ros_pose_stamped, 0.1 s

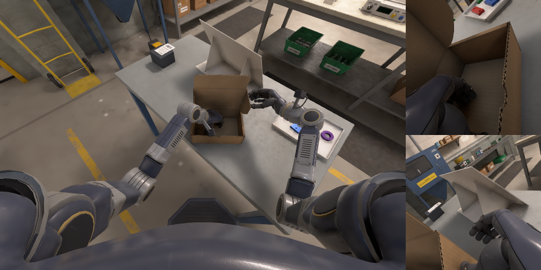R 551 -208 964, 23 88 -41, 97 -26 0, 45, tips 14 18 124, 21 78 125, 4 77 125, -12 78 122, -28 80 109. L 495 -53 817, 1 0 -100, -58 81 -1, 61, tips 15 -8 124, 21 -84 125, 4 -83 125, -12 -87 121, -28 -89 109. Base. Head 0 60. Camera 97 -2 1454, 50 0 -87, 0 -100 0
right_pose: {position: {x: 0.5507, y: -0.2082, z: 0.9642}, orientation: {x: -0.665, y: -0.512, z: -0.431, w: 0.332}}
right_gripper: {position: 0.0448}
right_thumb: {thumb_x: 0.0137, thumb_y: 0.0178, thumb_z: 0.1240}
right_index: {index_x: 0.0212, index_y: 0.0776, index_z: 0.1252}
right_middle: {middle_x: 0.0041, middle_y: 0.0775, middle_z: 0.1253}
right_ring: {ring_x: -0.0123, ring_y: 0.0783, ring_z: 0.1217}
right_little: {little_x: -0.0278, little_y: 0.0800, little_z: 0.1093}
left_pose: {position: {x: 0.4945, y: -0.0529, z: 0.8171}, orientation: {x: -0.307, y: 0.952, z: -0.002, w: 0.002}}
left_gripper: {position: 0.0606}
left_thumb: {thumb_x: 0.0148, thumb_y: -0.0082, thumb_z: 0.1244}
left_index: {index_x: 0.0210, index_y: -0.0843, index_z: 0.1255}
left_middle: {middle_x: 0.0040, middle_y: -0.0833, middle_z: 0.1248}
left_ring: {ring_x: -0.0121, ring_y: -0.0871, ring_z: 0.1213}
left_little: {little_x: -0.0276, little_y: -0.0890, little_z: 0.1093}
base: {forward: 0.0000, left: 0.0000, turn_left: 0.000}
head: {pan: 0.001, tilt: 1.052}

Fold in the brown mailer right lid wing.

right_pose: {position: {x: 0.5513, y: -0.1899, z: 0.9638}, orientation: {x: -0.656, y: -0.523, z: -0.426, w: 0.340}}
right_gripper: {position: 0.0504}
right_thumb: {thumb_x: 0.0162, thumb_y: 0.0123, thumb_z: 0.1240}
right_index: {index_x: 0.0215, index_y: 0.0775, index_z: 0.1255}
right_middle: {middle_x: 0.0041, middle_y: 0.0776, middle_z: 0.1254}
right_ring: {ring_x: -0.0124, ring_y: 0.0781, ring_z: 0.1217}
right_little: {little_x: -0.0279, little_y: 0.0800, little_z: 0.1093}
left_pose: {position: {x: 0.4924, y: -0.0518, z: 0.8075}, orientation: {x: -0.307, y: 0.952, z: 0.001, w: 0.000}}
left_gripper: {position: 0.0435}
left_thumb: {thumb_x: 0.0158, thumb_y: -0.0181, thumb_z: 0.1244}
left_index: {index_x: 0.0210, index_y: -0.0810, index_z: 0.1255}
left_middle: {middle_x: 0.0040, middle_y: -0.0841, middle_z: 0.1248}
left_ring: {ring_x: -0.0121, ring_y: -0.0867, ring_z: 0.1213}
left_little: {little_x: -0.0276, little_y: -0.0891, little_z: 0.1095}
